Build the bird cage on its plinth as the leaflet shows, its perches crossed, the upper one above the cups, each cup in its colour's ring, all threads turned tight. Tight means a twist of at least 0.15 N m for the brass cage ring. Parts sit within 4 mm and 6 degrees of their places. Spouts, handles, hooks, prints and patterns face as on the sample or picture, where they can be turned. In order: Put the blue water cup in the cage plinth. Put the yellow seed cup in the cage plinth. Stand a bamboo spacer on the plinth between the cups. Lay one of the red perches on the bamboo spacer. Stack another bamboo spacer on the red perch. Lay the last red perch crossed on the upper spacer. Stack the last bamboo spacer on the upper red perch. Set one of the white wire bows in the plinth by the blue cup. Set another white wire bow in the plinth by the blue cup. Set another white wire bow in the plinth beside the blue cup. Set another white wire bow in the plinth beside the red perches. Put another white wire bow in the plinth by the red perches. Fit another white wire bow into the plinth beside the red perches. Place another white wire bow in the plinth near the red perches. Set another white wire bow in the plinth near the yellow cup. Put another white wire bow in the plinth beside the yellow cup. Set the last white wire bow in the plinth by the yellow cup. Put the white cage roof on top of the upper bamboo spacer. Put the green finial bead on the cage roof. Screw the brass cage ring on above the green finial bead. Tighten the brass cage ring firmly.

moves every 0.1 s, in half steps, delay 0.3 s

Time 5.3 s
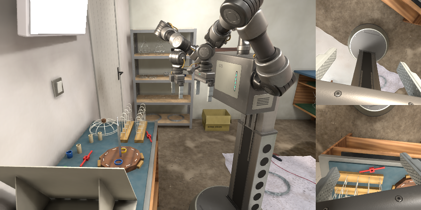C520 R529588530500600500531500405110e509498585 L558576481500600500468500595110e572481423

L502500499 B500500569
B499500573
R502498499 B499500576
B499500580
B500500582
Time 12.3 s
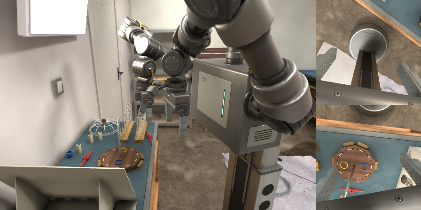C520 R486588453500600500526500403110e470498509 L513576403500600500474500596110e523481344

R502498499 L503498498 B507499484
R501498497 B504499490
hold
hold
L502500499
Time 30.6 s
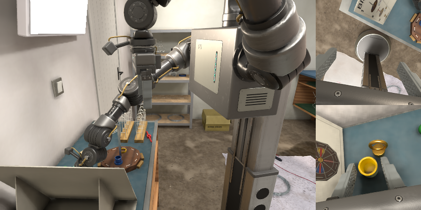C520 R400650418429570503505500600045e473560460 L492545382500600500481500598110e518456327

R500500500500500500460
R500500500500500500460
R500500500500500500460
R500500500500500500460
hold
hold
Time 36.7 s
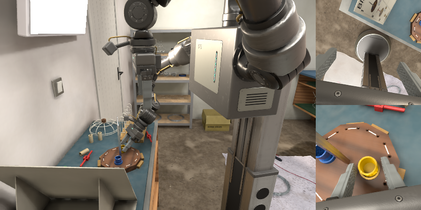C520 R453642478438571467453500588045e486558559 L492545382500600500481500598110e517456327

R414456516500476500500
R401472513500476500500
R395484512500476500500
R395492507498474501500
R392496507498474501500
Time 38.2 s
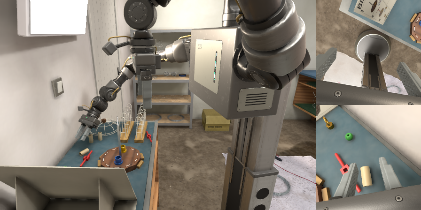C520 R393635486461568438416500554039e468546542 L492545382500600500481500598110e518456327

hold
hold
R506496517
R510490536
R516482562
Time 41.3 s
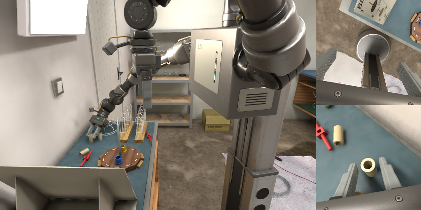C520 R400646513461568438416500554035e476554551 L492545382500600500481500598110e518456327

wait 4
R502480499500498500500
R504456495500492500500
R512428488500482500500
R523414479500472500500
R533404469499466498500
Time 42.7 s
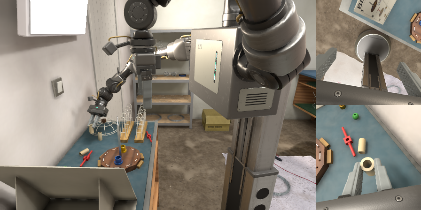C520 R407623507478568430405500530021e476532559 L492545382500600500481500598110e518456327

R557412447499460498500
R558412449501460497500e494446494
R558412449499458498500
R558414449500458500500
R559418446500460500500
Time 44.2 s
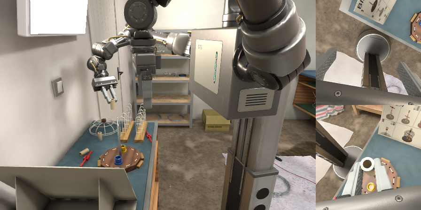C520 R451577467545569443422500438021e467500545 L492545382500600500481500598110e518456327

hold
hold
hold
hold
R498510501
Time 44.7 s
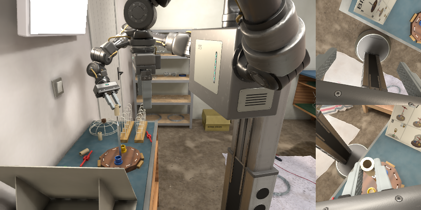C520 R454581465549568446426500433021e466502543 L492545382500600500481500598110e518456327

R498522504
R498540504
R498550501
R500554500
R500552500
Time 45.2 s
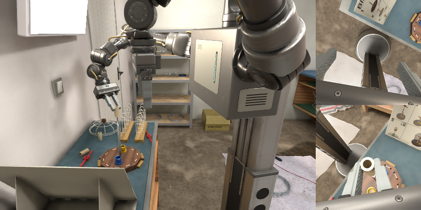C520 R454585465549568446426500433021e465504542 L492545382500600500481500598110e518456327

R500548500
R500546500
R503560501
R500576500
R500586500
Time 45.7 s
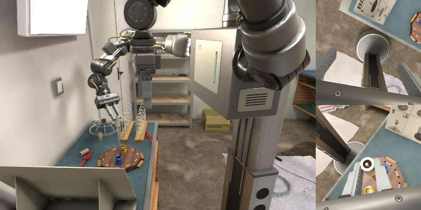C520 R453598465549568446426500433021e463511539 L492545382500600500481500598110e518456327

R500590500
R500592500
R500592500
R500588500
R500586500
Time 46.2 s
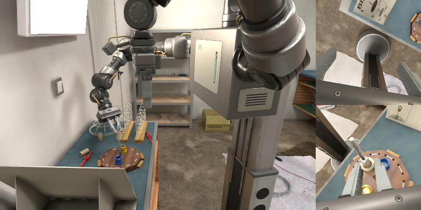C520 R453618465549568446426500433021e460525534 L492545382500600500481500598110e518456327

R500570500
R500552500
R500530500
R502518499
hold
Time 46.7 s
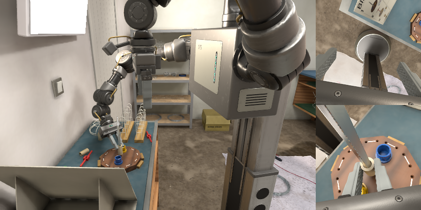C520 R453637465549568446426500433021e460539527 L492545382500600500481500598110e518456327

hold
hold
R500500500500500500516
hold
hold
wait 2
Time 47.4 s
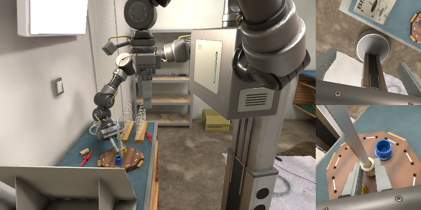C520 R454639465549568446426500433021e460540526 L492545382500600500481500598110e518456327

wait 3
R495484508500502500500
R489468513500508500500
R485450521500518500500
R489444525499526498500
R497442530497532499500
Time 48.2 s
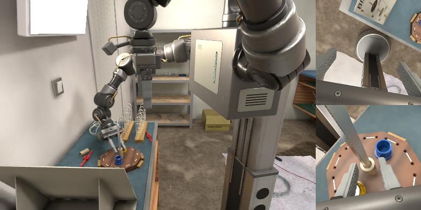C520 R453637466549568446425500433037e460538529 L492545382500600500481500598110e518456327

R511448533497538499500
R523454535497540499500e558478605
R532460534499540498500e568480602
R540468532499540498500e569488592
R545476532497540499500
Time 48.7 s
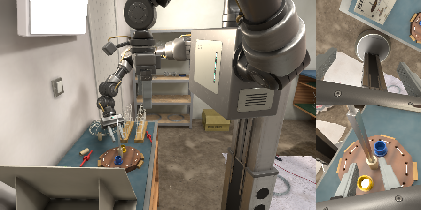C520 R452625472533568434411500454037e470531551 L492545382500600500481500598110e518456327

R549482531497540499500
R552484532497540499500
R554486531497540499500
R554488531497540499500
R552492532500540500500
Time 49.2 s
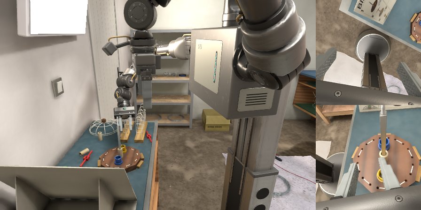C520 R463618481510567426401500487037e488530572 L492545382500600500481500598110e518456327

R551496535500538500500
R549498538500540500500
R546500542500540500500
R545502548500540500500
R543506551500540500500
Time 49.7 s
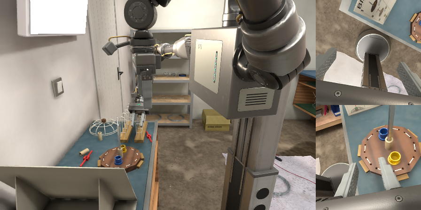C520 R475616489485566427402500521037e509530585 L492545382500600500481500598110e518456327

R536512556500540500500
R529516557500540500500
R522522559500540500500
R515528561500540500500
R509536562502540499500e506520499
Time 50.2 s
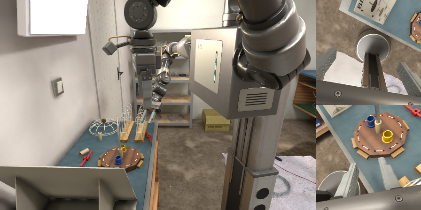C520 R485617501461566436415500553037e524528591 L492545382500600500481500598110e518456327

R505540560502540499500e499536494
R503546556502540499500e495546491
R500550551500540500500e489558486
R500556542502540499500
R497560534502540499500
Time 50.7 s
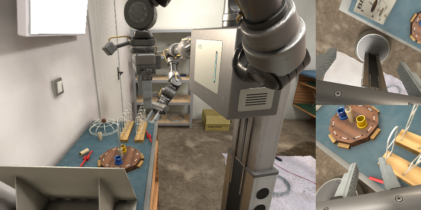C520 R488625516442567453437500578037e525534590 L492545382500600500481500598110e518456327

R497562525502538499500
R495558519500534500500
R499544510500526500500
R499528503502516499500
R500514500
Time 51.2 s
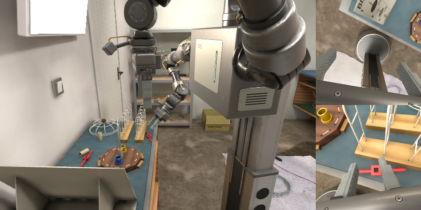C520 R488639526431568475465500594037e522551585 L492545382500600500481500598110e517456327

R499506498500502500500
hold
hold
hold
R498516501
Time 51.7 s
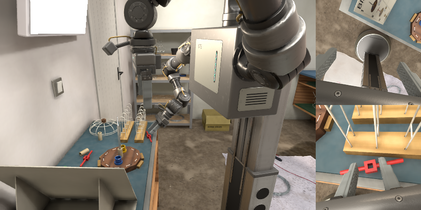C520 R488644526429568482475500597037e522557582 L492545382500600500481500598110e517456327

R498534501
R498538501
R500530500
hold
R502506499
hold
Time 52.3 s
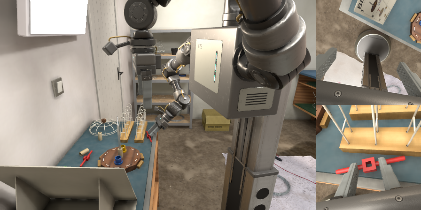C520 R487650527429568482475500597037e521560580 L492545382500600500481500598110e517456327

hold
hold
R500500500500500500463
hold
hold
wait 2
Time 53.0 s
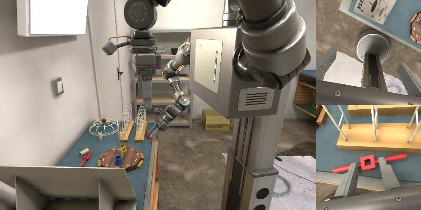C520 R487651527429568482475500597027e521561580 L492545382500600500481500598110e517456327

hold
R503478498500496500500
R509454495499490503500
R522426489498482508500
R534408482496474512500
R536396474495468515500
R529390466493464516500
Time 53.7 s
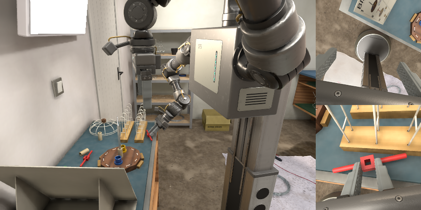C520 R488646526429567479471500596024e523556583 L492545382500600500481500598110e517456327

R512390458492460514500
R490392452491460512500
R466398448492460510500
R451406445492460507500
R440414443495460503500
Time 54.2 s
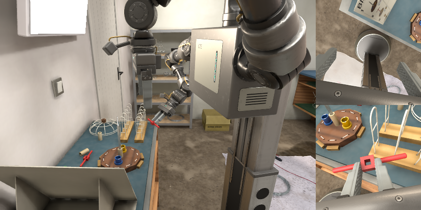C520 R494621519432558456446499584024e528535591 L492545382500600500481500598110e517456327

R433422440497460502500
R428430438500460500500
R425436438503460498500
R425442433505462497500
R427448429507462496500
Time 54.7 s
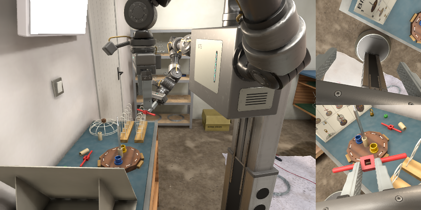C520 R482599504447553433422500562024e532518593 L492545382500600500481500598110e517456327

R431454425510464497500
R434460421513464495500
R440470415516464495500
R446480411516464495500
R460500417515466498500e379528426
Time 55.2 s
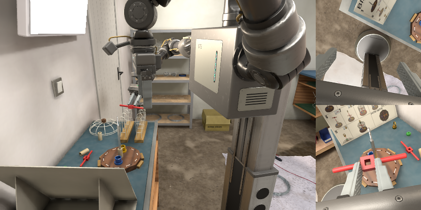C520 R464586487472558423406500534024e515527588 L492545382500600500481500598110e517456327

R472516433513472499500
R487522459509482499500
R496518481504490500500
R502512496
hold
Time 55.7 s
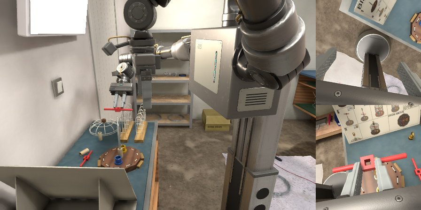C520 R453585468495567426400500507024e489534572 L492545382500600500481500598110e518456327

hold
hold
hold
hold
R500506500
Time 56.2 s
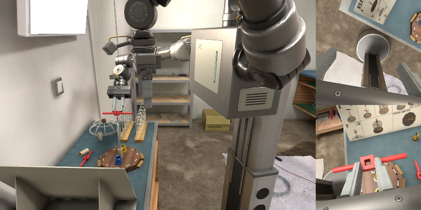C520 R453587467497568427400500504024e488535571 L492545382500600500481500598110e518456327

R499514503
R499528503
R500538500
R502548499
R500550500
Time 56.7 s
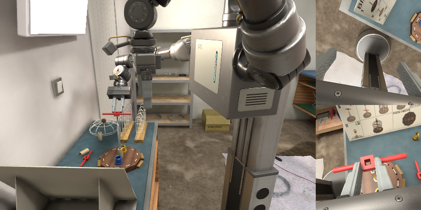C520 R453589467497568427400500504024e488536571 L492545382500600500481500598110e518456327

R500540500500502500500
R500526500
R500510500
hold
hold
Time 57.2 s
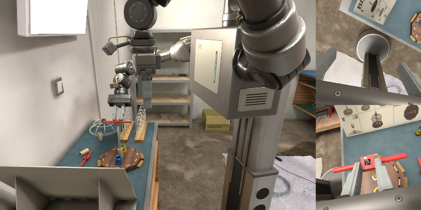C520 R453599467497568427400500505024e488541570 L492545382500600500481500598110e518456327

hold
R500500500
R501502502
R501506502
R501510502
R500508500
R499506498
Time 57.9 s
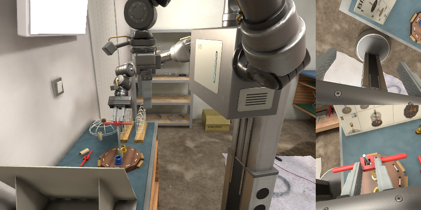C520 R453601467497568427400500505024e489542570 L492545382500600500481500598110e518456327

hold
hold
hold
R503516501
R503534501
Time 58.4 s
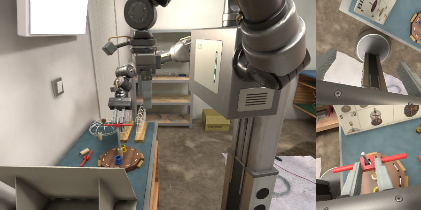C520 R453602467497568427400500505024e489542569 L492545382500600500481500598110e518456327

R502558499
R500570500
R500580500
R501580502
R500576500
R500570500
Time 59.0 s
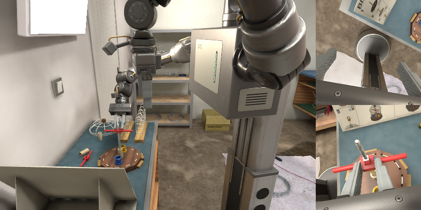C520 R453614467497568427400500505024e489549567 L492545382500600500481500598110e518456327

R500556500
R502538499
R500522500
R500514500
hold
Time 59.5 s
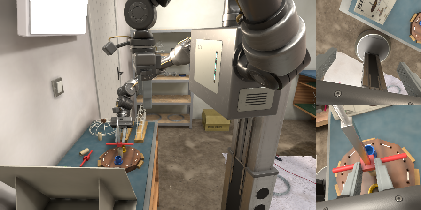C520 R453630467497568427400500505024e490557563 L492545382500600500481500598110e518456327

hold
hold
R500500500500500500515
hold
hold
hold
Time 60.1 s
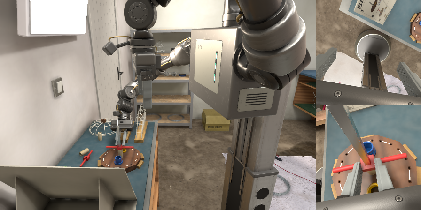C520 R453633467496568427400500505024e490558563 L492545382500600500481500598110e518456327

hold
hold
R498482513503502501500
R491464528504504500500e501464521
R474452550509508499500
R456454566515512498500
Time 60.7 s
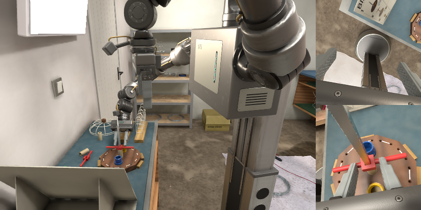C520 R453633467496568427400500505039e490557564 L492545382500600500481500598110e518456327

R433466580520516498500
R418482584521518497500
R414500589521518497500
R416510593520518495500
R421520598520518495500
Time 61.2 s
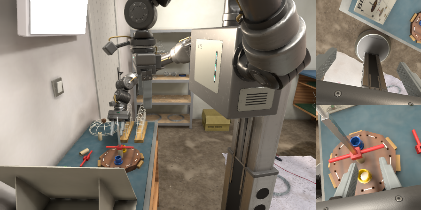C520 R443623482491576435401500514039e489546568 L492545382500600500481500598110e517456327

R429524599519516496500
R430528598515510498500
R435534590508506498500
R441544580
R455550562
